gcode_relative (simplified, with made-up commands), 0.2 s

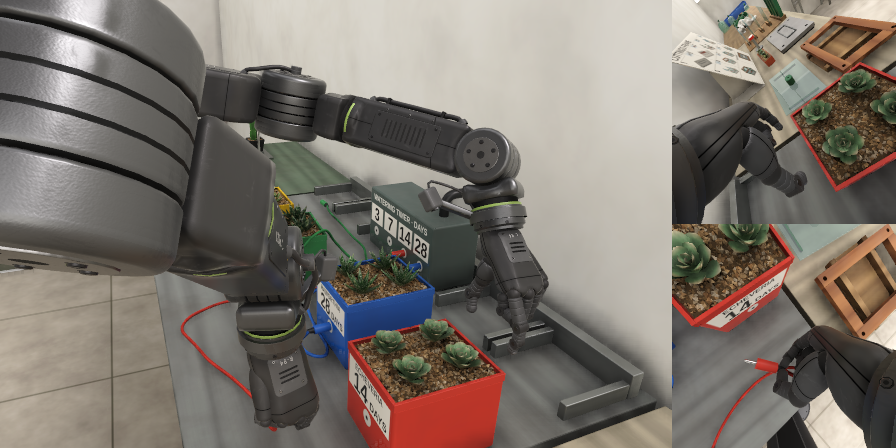R 393 22 891, -34 53 -78, 52 -58 -63, 0, tips 14 31 91, 16 44 91, 6 38 53, -8 37 47, -18 35 43. L 633 112 949, -13 5 -99, -46 88 10, 45, tips 13 0 101, 12 -79 102, 5 -36 63, -8 -34 55, -18 -33 50. Base. Camera 492 -432 1300, -8 92 -38, 100 9 1

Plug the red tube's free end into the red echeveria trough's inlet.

T1 G91 G1 X7.2 Y-5.5 Z-7.7 A1.3 B2.3 C-8.0 S0.0
T2 G91 G1 X0.0 Y-0.4 Z0.1 A0.0 B0.0 C0.0 S44.5
